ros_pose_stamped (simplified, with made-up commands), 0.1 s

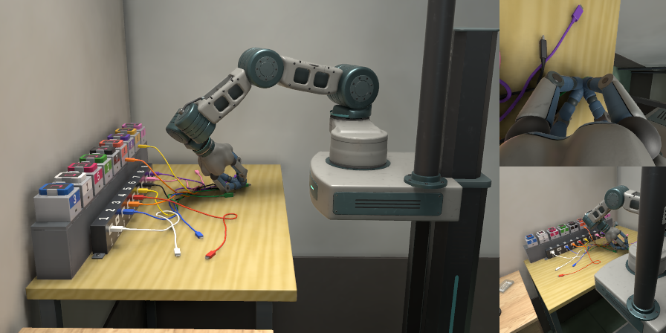R 367 -193 25, -52 -46 -72, -80 55 22, 1, tips 0 -11 155, 9 0 157, 0 9 158, -10 0 153. Base. Camera 267 1257 479, 5 -96 -27, -100 -5 0
pose: {position: {x: 0.3667, y: -0.1933, z: 0.0248}, orientation: {x: 0.468, y: -0.801, z: 0.075, w: 0.367}}
gripper: {position: 0.0015}
thumb: {thumb_x: 0.0000, thumb_y: -0.0110, thumb_z: 0.1548}
index: {index_x: 0.0088, index_y: 0.0000, index_z: 0.1570}
middle: {middle_x: 0.0000, middle_y: 0.0095, middle_z: 0.1577}
ring: {ring_x: -0.0095, ring_y: 0.0000, ring_z: 0.1534}
base: {forward: 0.0000, left: 0.0000, turn_left: 0.000}

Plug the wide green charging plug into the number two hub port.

pose: {position: {x: 0.3668, y: -0.1933, z: 0.0248}, orientation: {x: 0.468, y: -0.801, z: 0.075, w: 0.367}}
gripper: {position: 0.0060}
thumb: {thumb_x: 0.0000, thumb_y: -0.0169, thumb_z: 0.1575}
index: {index_x: 0.0052, index_y: 0.0000, index_z: 0.1579}
middle: {middle_x: 0.0000, middle_y: 0.0084, middle_z: 0.1577}
ring: {ring_x: -0.0174, ring_y: 0.0000, ring_z: 0.1573}
